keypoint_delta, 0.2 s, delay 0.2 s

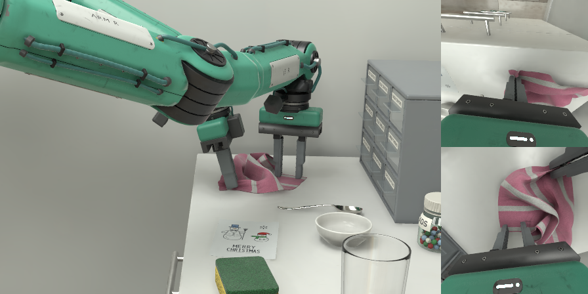R 138 426 1312, 1 100 -3, -96 1 27, 28. L 29 425 1245, 29 96 -4, 13 0 99, 2. Camera 440, 1 28 96, 100 -2 0

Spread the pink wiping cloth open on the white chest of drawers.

R501489488505501525493500509 L501503500498501496499501505
